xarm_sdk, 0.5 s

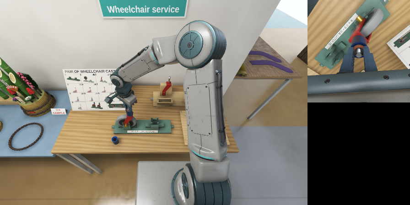R 439 289 206, 1 0 -100, 64 77 1, 17. Base. Head 0 51. Camera -3 148 800, 63 0 -78, 0 -100 0
arm.set_servo_cartesian([438.8, 289.2, 206.1, 179.5, 0.2, 140.3])
arm.set_gripper_position(131)
base.move(0.0, 0.0, 0.0)
head.move(0.0, 51.0)

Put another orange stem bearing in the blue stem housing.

arm.set_servo_cartesian([437.3, 278.2, 242.7, 180.0, 0.0, 140.2])
base.move(0.1, 0.0, 0.0)
